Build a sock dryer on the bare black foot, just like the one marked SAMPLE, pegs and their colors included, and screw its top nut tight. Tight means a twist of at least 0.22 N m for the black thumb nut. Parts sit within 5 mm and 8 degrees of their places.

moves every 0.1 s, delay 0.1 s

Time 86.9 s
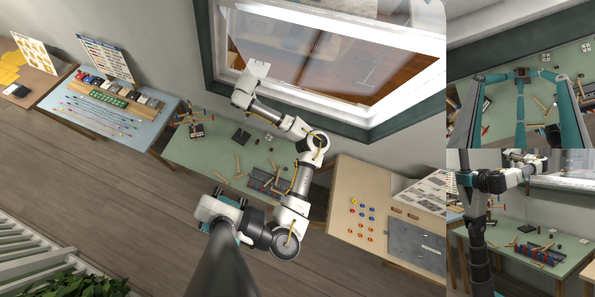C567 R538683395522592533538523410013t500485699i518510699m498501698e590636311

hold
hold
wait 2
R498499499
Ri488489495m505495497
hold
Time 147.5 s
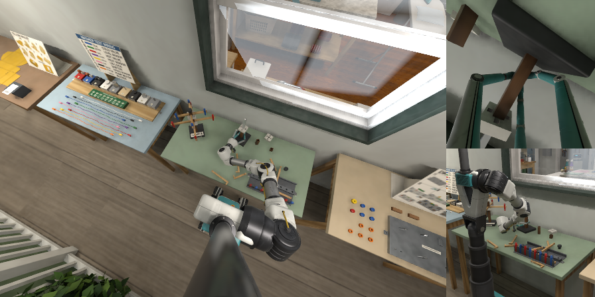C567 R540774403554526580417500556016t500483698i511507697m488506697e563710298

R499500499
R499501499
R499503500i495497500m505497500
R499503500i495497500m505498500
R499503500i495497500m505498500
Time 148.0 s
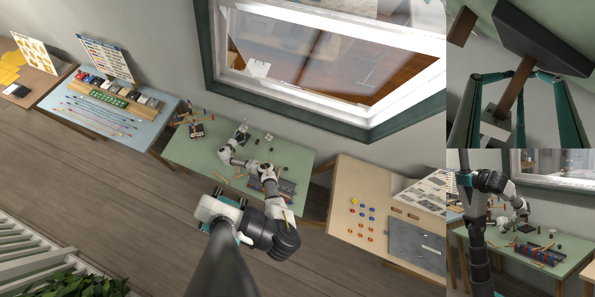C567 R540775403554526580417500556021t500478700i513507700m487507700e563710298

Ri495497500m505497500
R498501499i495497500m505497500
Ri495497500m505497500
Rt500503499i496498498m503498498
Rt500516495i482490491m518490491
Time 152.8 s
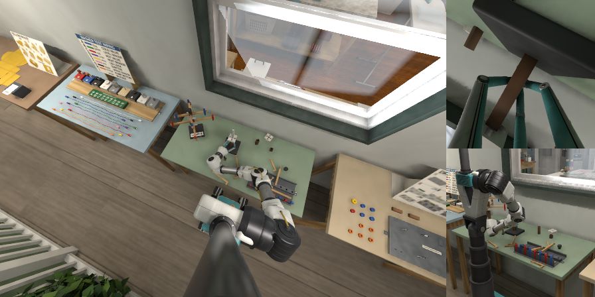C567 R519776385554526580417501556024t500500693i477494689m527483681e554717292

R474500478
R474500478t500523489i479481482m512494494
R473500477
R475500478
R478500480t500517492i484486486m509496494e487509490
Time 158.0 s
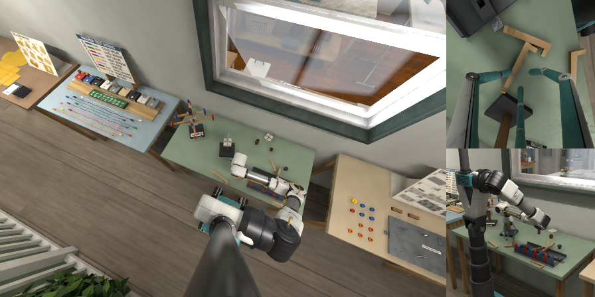C567 R524782326499600509402500482044t500472699i525514700m475514700e601717270

R508500496493496499500
R503500498
R500500499498499499500
hold
hold
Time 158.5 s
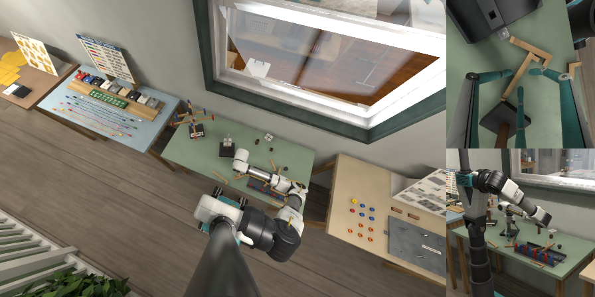C567 R527783325500600500403500478044t500472699i525514700m475514700e602714273

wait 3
R500499500
hold
hold
R500502499
R499506499
R499512499500501500500
R499516500
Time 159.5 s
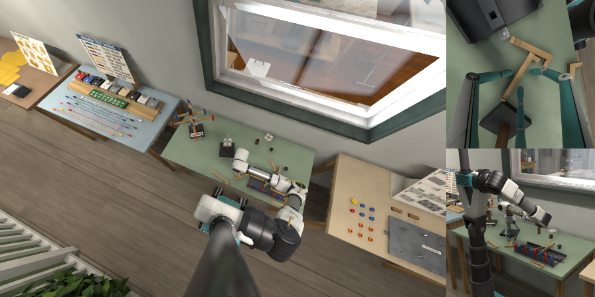C567 R528783325500600500403500478044t500472699i525514700m475514700e602714273

R498516500
R498513500
hold
hold
hold
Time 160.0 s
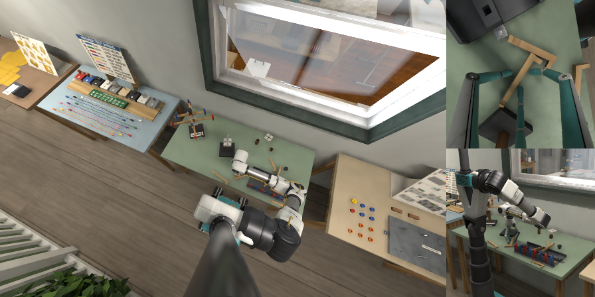C567 R527789325500600500402500479044t500472699i525514700m475514700e601716272

Rt500503500i497498500m503498500
Rt500505500i495497500m505497500
Rt500505500i495497500m505497500
Rt500505500i495497500m505497500
Rt500505500i495497500m505497500
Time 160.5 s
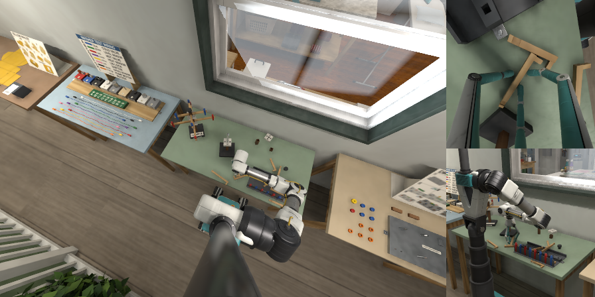C567 R527789325500600500402500479034t500476699i520511700m480512700e601716272

Rt500505500i495497500m505497500
Rt500505500i495497500m505497500
Rt500505500i495497500m505497500
Rt500501500i495497500m505497500
Ri494497500m501499500
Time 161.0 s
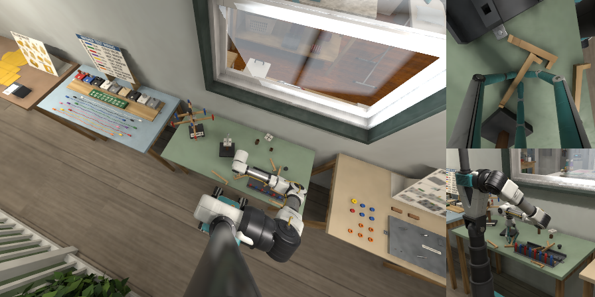C567 R527789325500600500402500479020t500483700i514508700m487508700e601716272

Rt500500499i494496499
Ri494496499
Rt500508497i491494496m510494496
Rt500523492i476485487m527484487
Rt500537484i462476476m541476476
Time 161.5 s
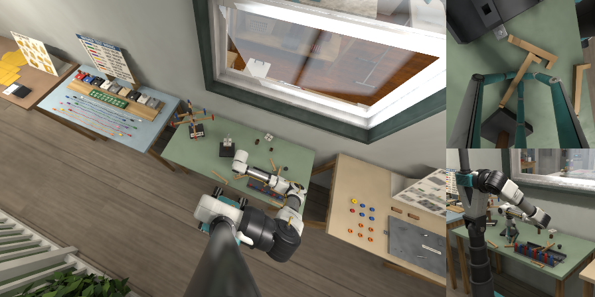C567 R527789325500600500402500479013t500482699i507505700m490506699e601716272

R499499500t500541481i461473473m538474475
Rt500539481i459473471m540474472
Rt500537483m540474473
hold
hold
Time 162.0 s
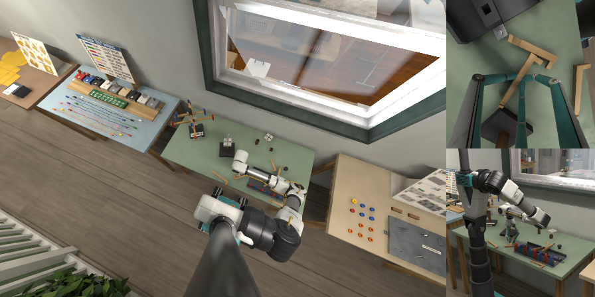C567 R527789325500600500402500479006t500486698i503506698m496506697e601716272

hold
R499493500
R499487500500501500500
R498477501500505502500
R497471502499511505500
R495470505496523510500
R493472507493534515500
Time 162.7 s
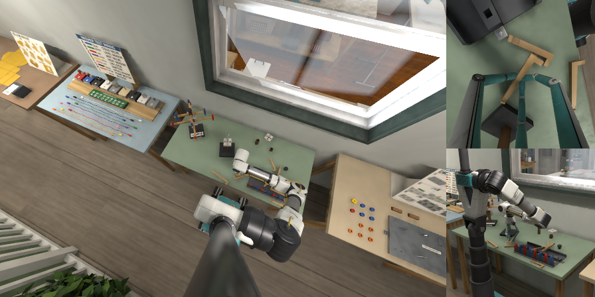C567 R527784325498600499402498483006t500486697i503506698m496506697e602715272

R492476509489544518500
R491478510486549519500
R491479510483551520500
R491480509480550520500
R492481510477549519500
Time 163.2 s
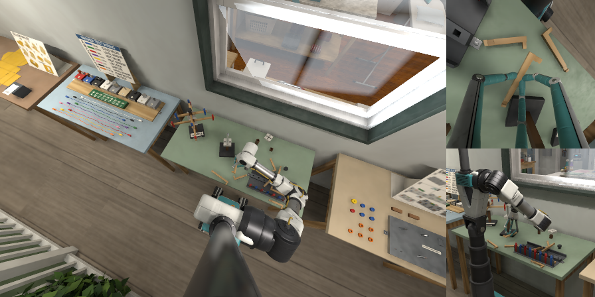C567 R523774328474596493410478537006t500486698i504506698m497506697e603718266

R492481510475548519500
R492481511472547519500
R492481510470546519500
R492481510468544519500
R492481511466542519500
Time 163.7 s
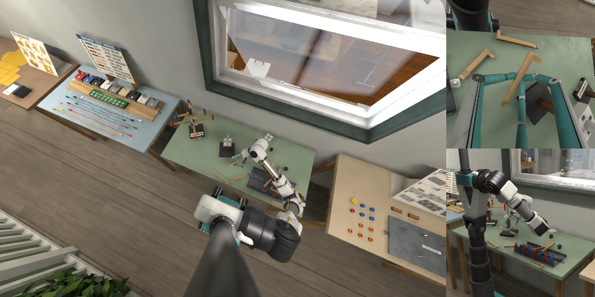C567 R518766331445582489458484589006t500486698i504506698m497506697e600723260

R492482511463539520500
R492482511461537520500
R493483511460535520500
R493483511458533520500
R493483511457530521500
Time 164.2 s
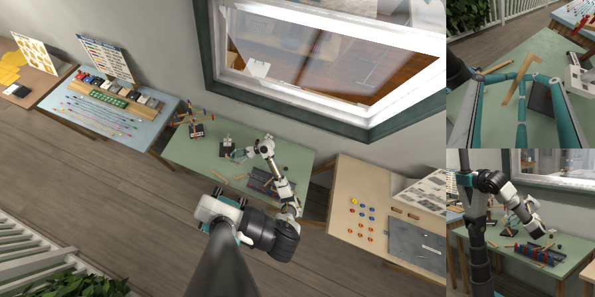C567 R513758336420559489508528596006t500486697i504506698m497506697e596728256

R493483511455528522500
R494482512454525523500
R494483512453522523500
R493482512453518524500
R493484511453515524500
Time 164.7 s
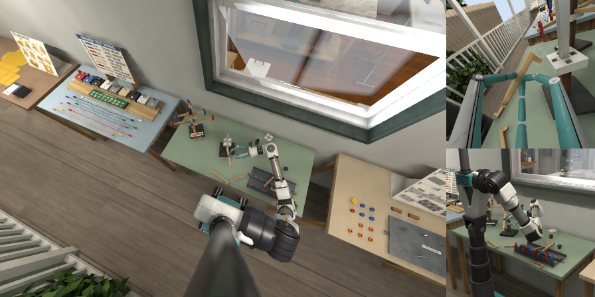C567 R510749341404529496522581554006t500486697i504506698m497506697e592731253

R494486510460511521500
R495489507469507517500
R496492504480504512500
R497495502488503507500
hold
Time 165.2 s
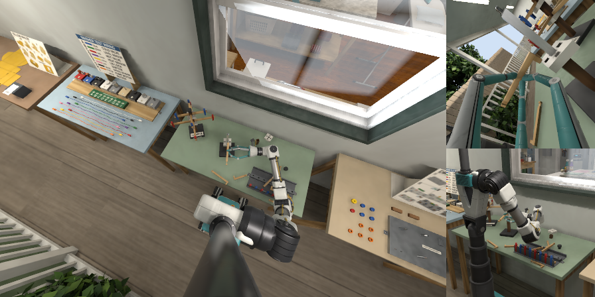C567 R508743345400504501504600507006t500486697i504506698m497506697e587734252

hold
hold
hold
hold
R499500502497498500500
R498500504495496499500
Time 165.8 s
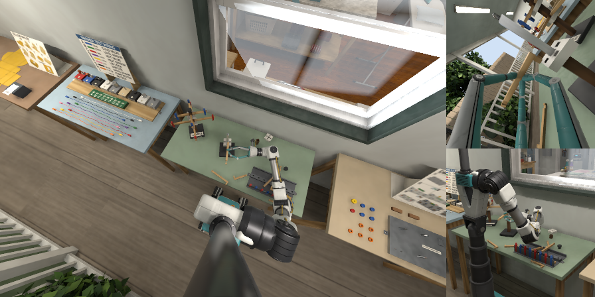C567 R507742345400500503500600500006t500486697i504506698m497506697e587734251

R498500507493494499500
R497500507493494499500
R498500505494495499500
hold
R499501501
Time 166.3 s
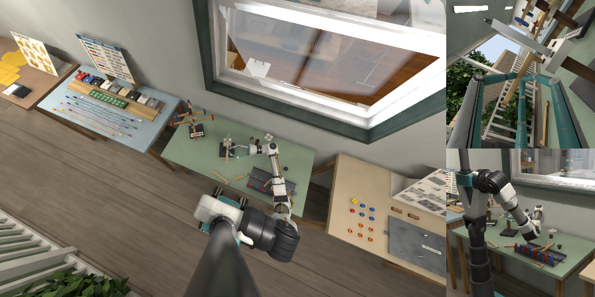C567 R507742347400501498501600493006t500486697i504506698m497506697e587732258

R498502500
R498504499
R498506499
R499509499501500500500
R499511500502500500500
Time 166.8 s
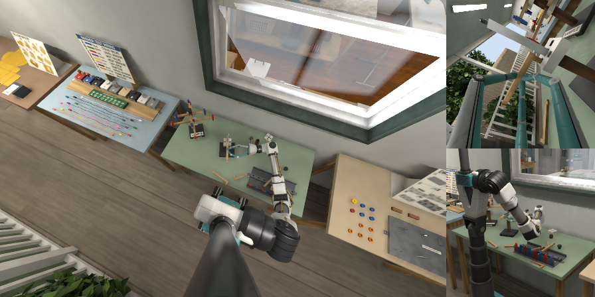C567 R507744347400501496502600491006t500486697i504506698m497506697e587732259

R499512500
R498510500502500500500
hold
hold
hold
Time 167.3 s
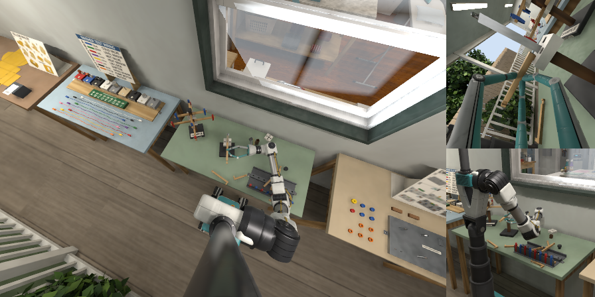C567 R507748347400501496501600493006t500486697i504506698m497506697e585732259

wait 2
Rt500528488i468479480m530479481
Rt500510497i488492495m511492495
Rt500499500i501500500m499500500
Rt500499500i501500500m499501500
Rt500499500i501501500m499501500
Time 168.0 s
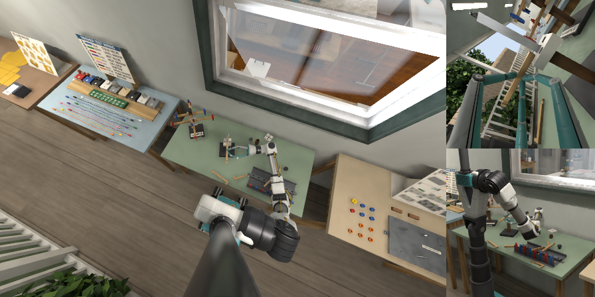C567 R507748347400501496501600493008t500485698i504506698m497507698e585732259

Rt500499500i501500500m499500500
Rt500495500i506502500m494502500
Rt500491501i511504500m488504501
Rt500493501i511504500m487503501
Rt500498501m492501501
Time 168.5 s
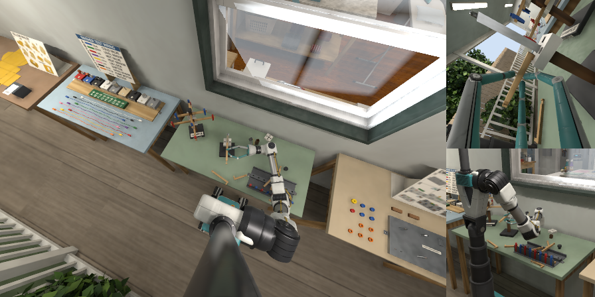C567 R507748347400501496501600493023t500477698i512509699m489510698e585732259

Rt500502501i503500501
Rt500503501
Rt500502500i501499500
Ri501499500
Ri502499500
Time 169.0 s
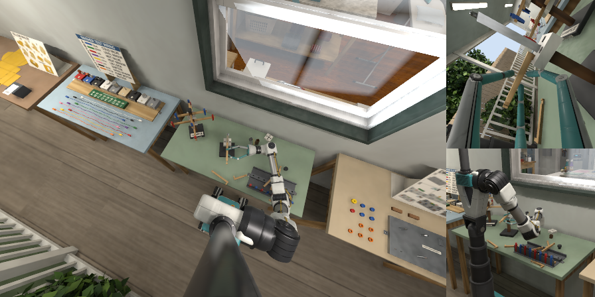C567 R507748347400501496501600493032t500477700i518511699m481512699e585732259

hold
Ri502500500
R500499500
R504499500
R511499500501500499500
R519498500503500498500m499500500
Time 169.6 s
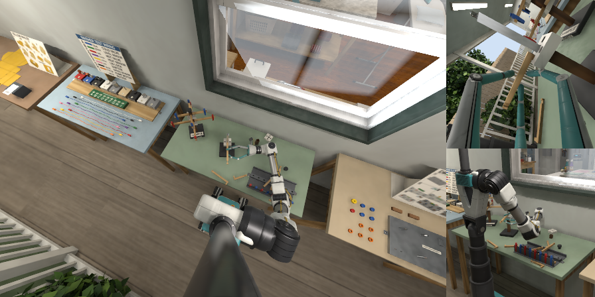C567 R508748348400501496501600493033t500477699i520512699m481511699e585732260

R524497499508500497500t500497500i504501500m497501500
R519494498518499492500t500493500i506503500m493503500
R511491496529498487500
R501487495539495482500i502502500
R495485494545493479500
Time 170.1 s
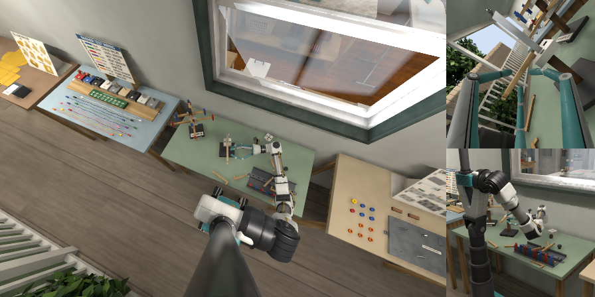C567 R515747347401511496510599513046t500471700i526514699m475514699e590730258

R491484494547490477500
R490484493548487477500
R489484493547483476500
R489485493546480476500
R488485493545477476500
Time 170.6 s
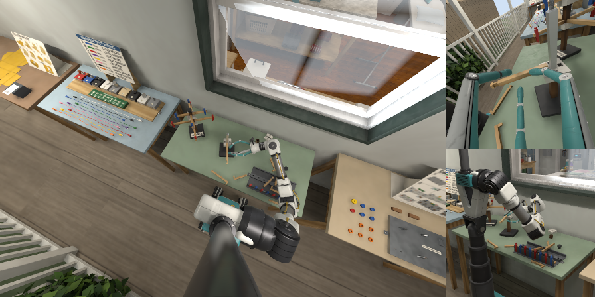C567 R513744345409541498528565571047t500470700i525515699m474514699e595728257

R488485493543474476500
R488485494541471476500
R488485494539469476500
R487486494537466476500
R487486493535464476500
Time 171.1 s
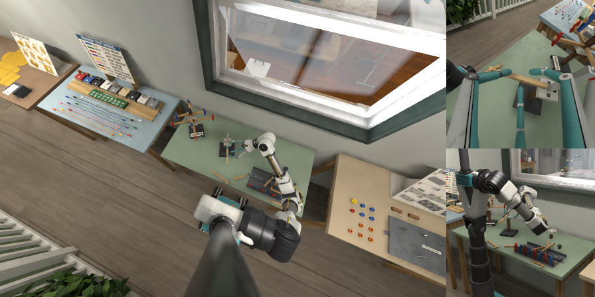C567 R510741343427569500507508599047t500470700i525515699m474514699e599723263

R487486493532462475500
R487486493529461475500
R487486493526459475500
R486487493524457475500
R486487494521455474500e498452550
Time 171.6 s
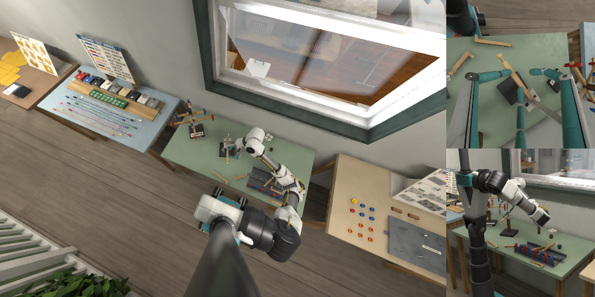C567 R507737340453588502454474585047t500470700i525515699m474514699e599713278

R486488495518454474500e500436554
R489492502514455474500e495433554
R491499512511456476500e487434550
R494508528507460478500e479441544
R496514541505464481500e474452537
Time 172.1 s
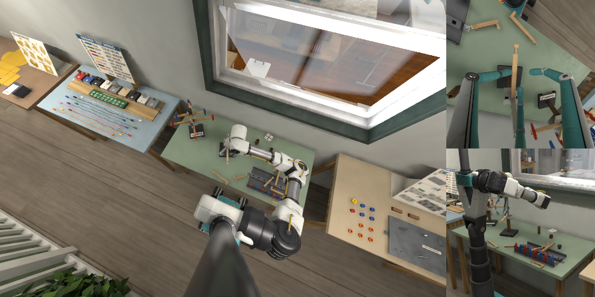C567 R505735341483599503408483535047t500470700i525515699m474514699e596692298

R499516542503472485500
R500513534502481489500
R500508521501489494500
R499503512501494497500
R499502505
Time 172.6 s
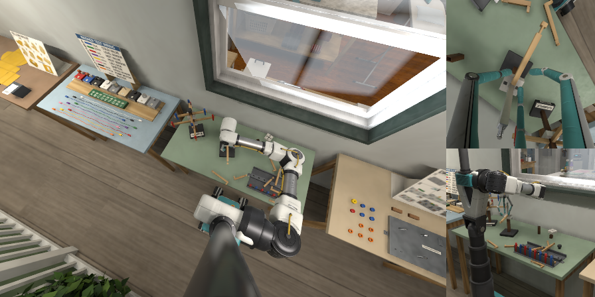C567 R506740354499600504400499504047t500470700i525515699m474514699e587678308

hold
hold
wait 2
R499501499501500499500
R498504499
R498509499502499499500
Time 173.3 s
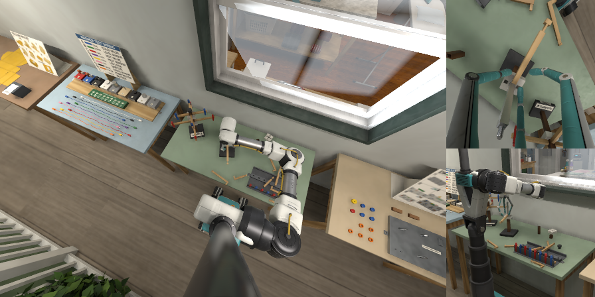C567 R506741355500600504400500502047t500470700i525515699m474514699e586678309

R497513498502499499500
R498513498502499498500
R498511498502500498500
hold
hold
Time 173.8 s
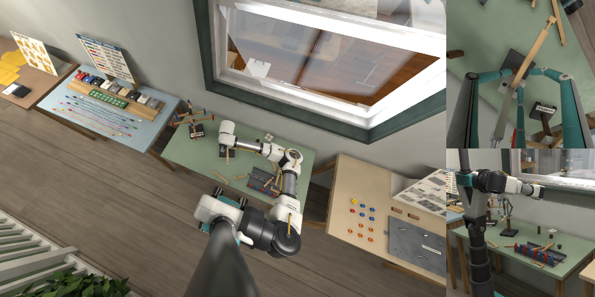C567 R506745354502600507400502502047t500470700i525515699m474514699e586680308

hold
R499500500t500503500i498499500m502499500
Rt500505500i496498500m504498500
Rt500505500i496498500
Rt500505500i496498500m504498500
Rt500505500i496498500m504498500
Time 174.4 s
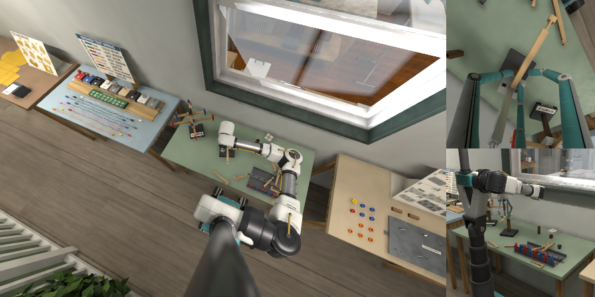C567 R505746355502600507400502502038t500475699i522513699m478513699e586681308

Rt500505500i496498500
Rt500505500i496498500m504498500
Rt500505500i496498500m504498500
Rt500505500i496497500
Rt500505500i496497500m503498500
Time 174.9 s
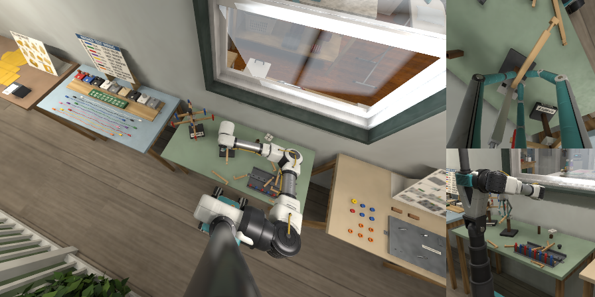C567 R505746355502600507400502502024t500483700i516510699m483510699e585681308

Rt500500499i496497500m503498500
Ri496497500m503498501
Ri495497500m504498501
Rt500499500i495497500m504498500
Ri500499499m505497499
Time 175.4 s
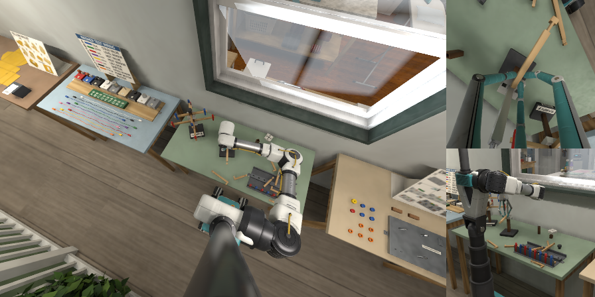C567 R505746355502600507400502502017t500483699i511507700m488507700e586681308

Rm505496499
Rm505497500
Ri501500500m504497500
Rm505496499
Rt500503499i497498499m504496498
